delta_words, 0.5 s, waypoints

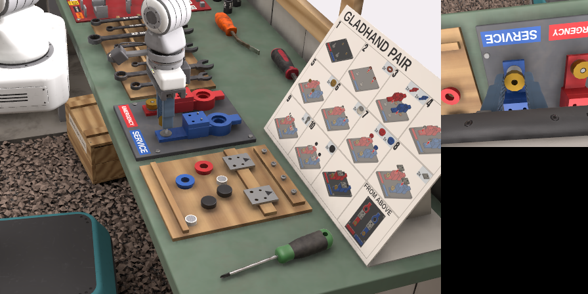R -69 716 1126, 0 100 0, -34 0 94, 26. Base. Camera 775, 3 57 82, 100 -5 0

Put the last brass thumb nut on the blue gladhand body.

R right 2 down 10 tipaway 0 close 13 B500500500
